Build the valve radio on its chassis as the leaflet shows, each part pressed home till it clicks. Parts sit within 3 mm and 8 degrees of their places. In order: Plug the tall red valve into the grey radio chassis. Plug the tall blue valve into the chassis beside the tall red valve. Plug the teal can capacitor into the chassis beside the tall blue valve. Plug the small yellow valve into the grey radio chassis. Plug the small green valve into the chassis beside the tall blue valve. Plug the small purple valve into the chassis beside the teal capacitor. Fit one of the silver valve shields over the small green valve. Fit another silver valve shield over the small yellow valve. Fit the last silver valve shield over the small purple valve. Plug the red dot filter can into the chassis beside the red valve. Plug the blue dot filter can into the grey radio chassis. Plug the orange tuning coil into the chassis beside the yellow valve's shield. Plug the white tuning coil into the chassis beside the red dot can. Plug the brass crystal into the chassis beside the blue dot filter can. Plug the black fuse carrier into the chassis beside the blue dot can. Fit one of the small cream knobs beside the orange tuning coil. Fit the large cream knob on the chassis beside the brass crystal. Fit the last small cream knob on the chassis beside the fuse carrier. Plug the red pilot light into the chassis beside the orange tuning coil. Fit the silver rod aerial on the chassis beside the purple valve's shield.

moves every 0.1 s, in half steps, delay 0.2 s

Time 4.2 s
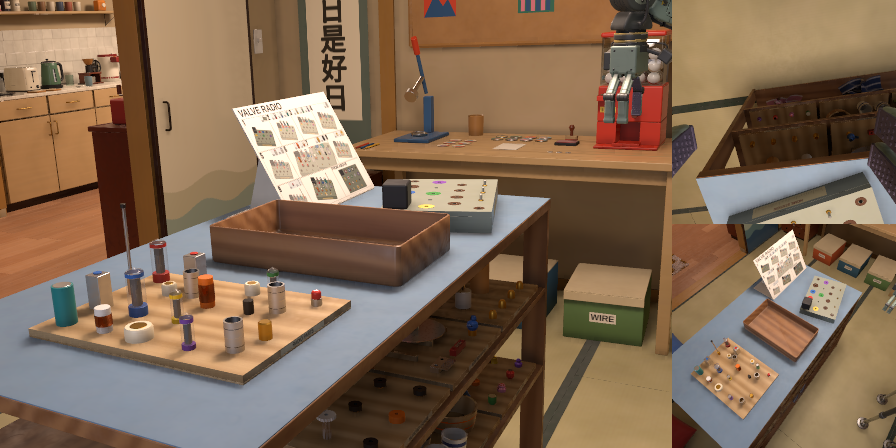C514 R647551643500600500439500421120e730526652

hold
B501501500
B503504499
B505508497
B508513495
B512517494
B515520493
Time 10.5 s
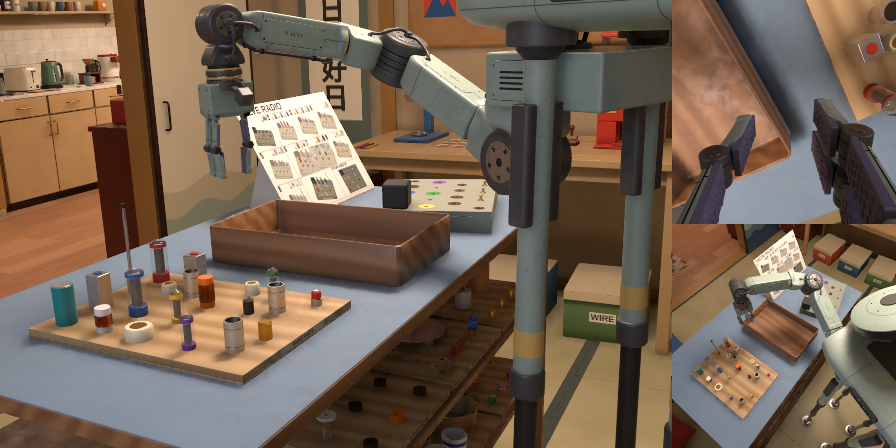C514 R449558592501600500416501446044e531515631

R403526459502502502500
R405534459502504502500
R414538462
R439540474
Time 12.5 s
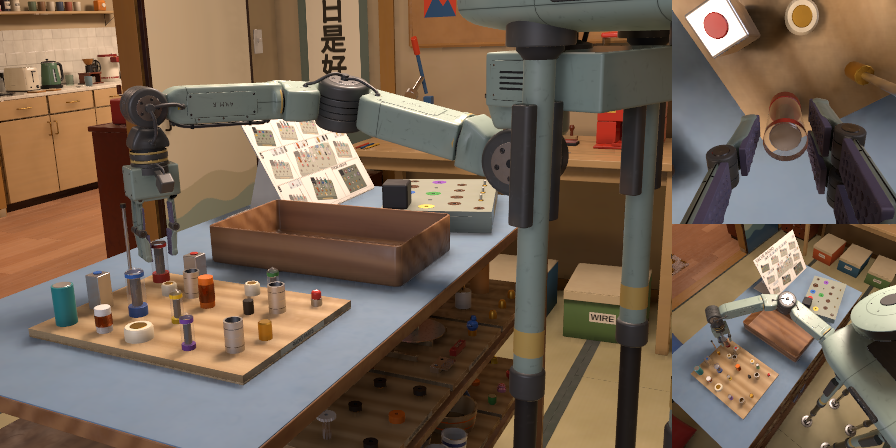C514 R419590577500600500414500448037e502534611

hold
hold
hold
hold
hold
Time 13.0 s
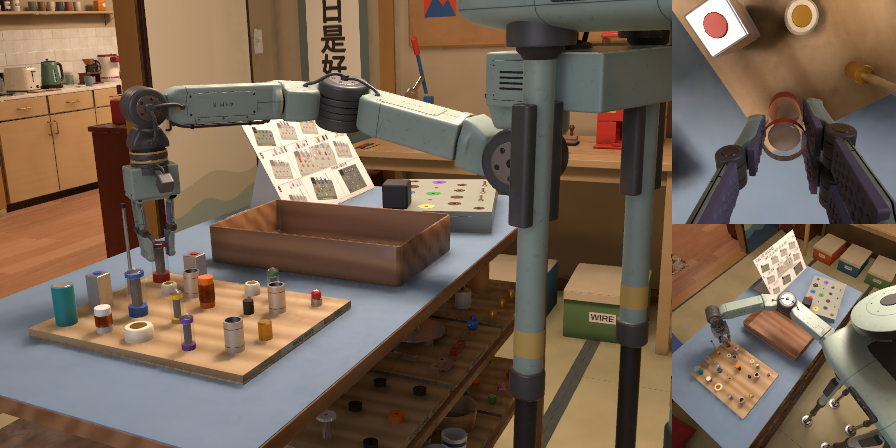C514 R419590577500600500414500448028e502534611

hold
hold
R500474500
R504448503
R516436514
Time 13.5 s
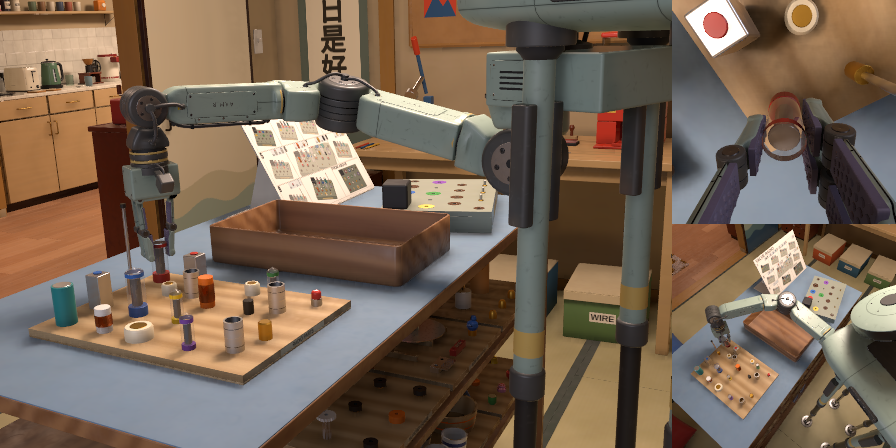C514 R419590577500600500414500448027e502534611

R534444531500504500500
R554452550498506500500
R572458562498508500500
R580468569500510498500e576472567
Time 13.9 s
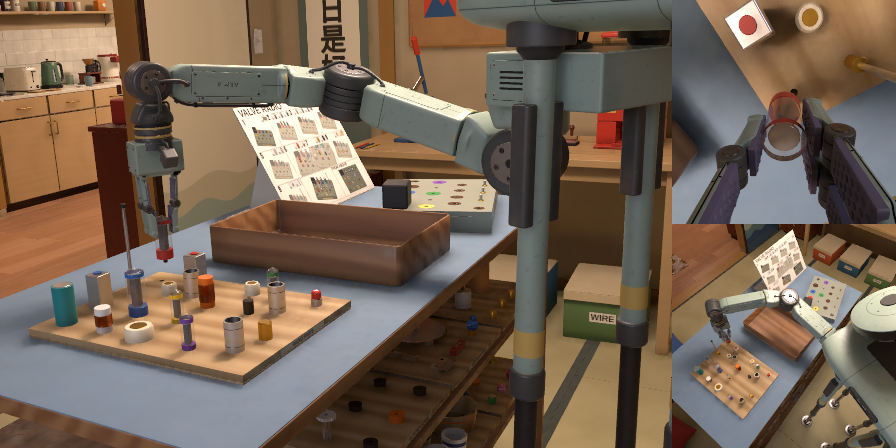C514 R422578580499600500414500449027e506528613

R581472571500512498500e579472561
R581476571498512498500e583478557
R581480573498512498500
R581482573500510498500
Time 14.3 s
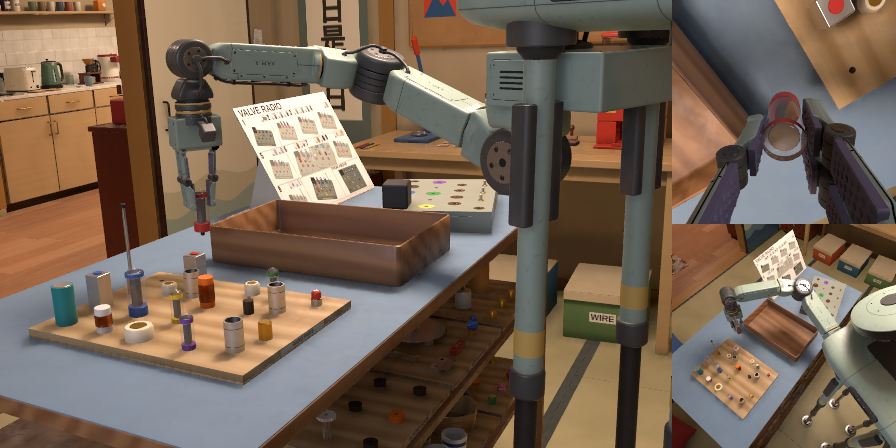C514 R438571594499600500410499455027e522522628

R583484574500510498500
R583484574500512498500
R583486574498512498500
R581488571498510498500
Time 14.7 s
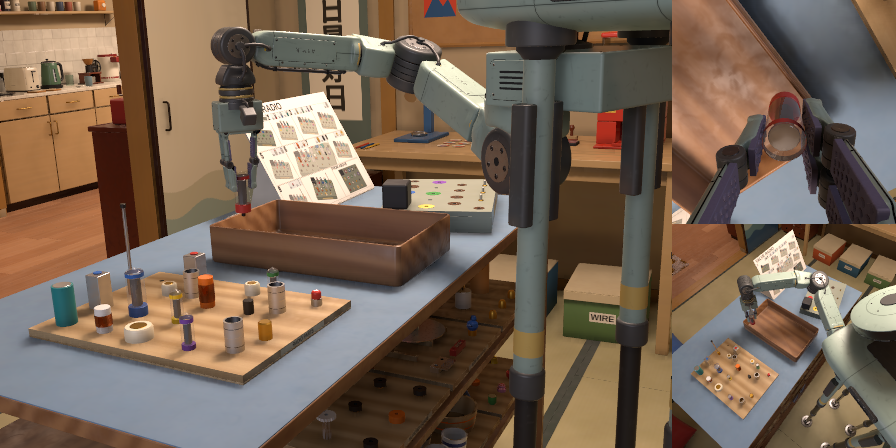C514 R456567610499600500407499463027e541519639

R585488574500510498500
R583488574500512498500
R583488576500512498500
R581488573500510498500e586498503
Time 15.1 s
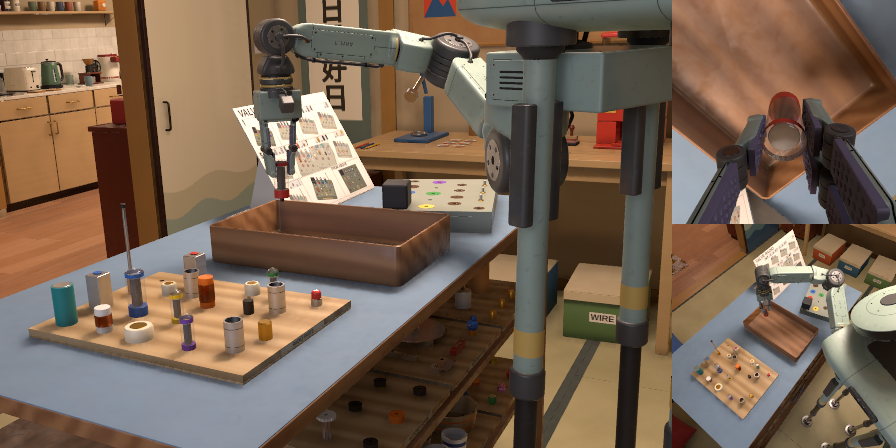C514 R473564625499600500404499470027e561518645

R583490574500510498500
R583492574500512500500
R581494571500512500500
R581496571500510498500
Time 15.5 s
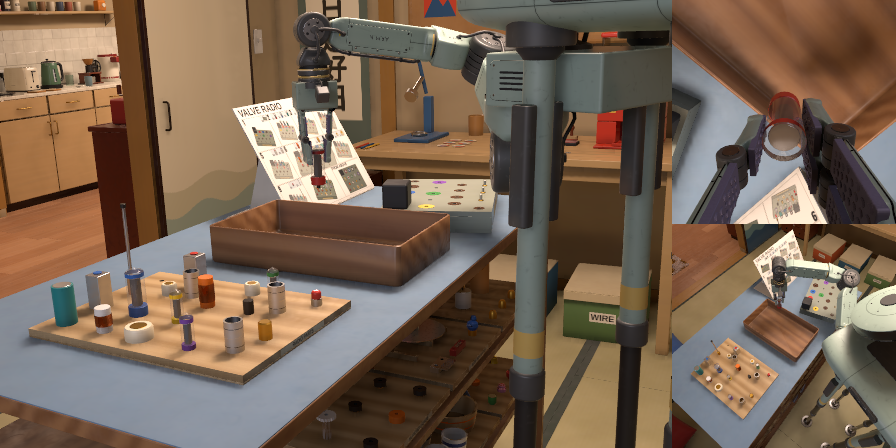C514 R491561641500600500402500478027e580519646

R585496574500510498500
R583498576500512500500
R581502573500512500500
R583506574500512498500
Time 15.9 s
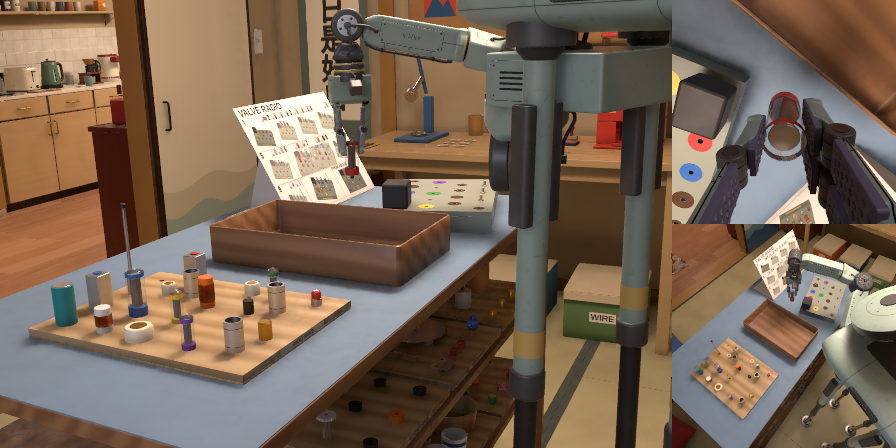C514 R509560657499600500401499486027e596522645

R581514571500510498500
R576528567500508498500e548516486
R565540557502508498500
R541546538
